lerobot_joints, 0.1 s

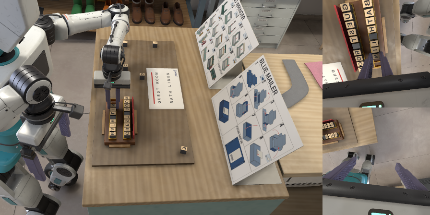R joints 143 49 -102 110 -48 104 -117, 328 -212 1177, 0 0 -100, 0 -100 0, 128. L joints 83 50 -76 129 91 -99 8, 343 176 943, 0 -1 -100, -95 -33 0, 21. Torso joints 351. Base. Camera 639 -565 1893, -9 64 -76, 96 25 10
{"right_j1.pos": 143.1, "right_j2.pos": 48.8, "right_j3.pos": -102.4, "right_j4.pos": 110.2, "right_j5.pos": -47.7, "right_j6.pos": 104.3, "right_j7.pos": -116.9, "right_grip.pos": 100, "left_j1.pos": 82.5, "left_j2.pos": 49.7, "left_j3.pos": -76.1, "left_j4.pos": 128.9, "left_j5.pos": 91.3, "left_j6.pos": -98.7, "left_j7.pos": 7.7, "left_grip.pos": 16, "t1.pos": 351.2, "forward.pos": 0.0, "left.pos": 0.0, "turn_left.pos": 0.0}

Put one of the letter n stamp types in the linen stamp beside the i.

{"right_j1.pos": 143.1, "right_j2.pos": 48.8, "right_j3.pos": -102.4, "right_j4.pos": 110.1, "right_j5.pos": -47.7, "right_j6.pos": 104.4, "right_j7.pos": -116.9, "right_grip.pos": 100, "left_j1.pos": 82.5, "left_j2.pos": 49.7, "left_j3.pos": -76.1, "left_j4.pos": 128.9, "left_j5.pos": 91.3, "left_j6.pos": -98.8, "left_j7.pos": 7.7, "left_grip.pos": 28, "t1.pos": 351.2, "forward.pos": -0.1, "left.pos": -0.1, "turn_left.pos": 0.0}
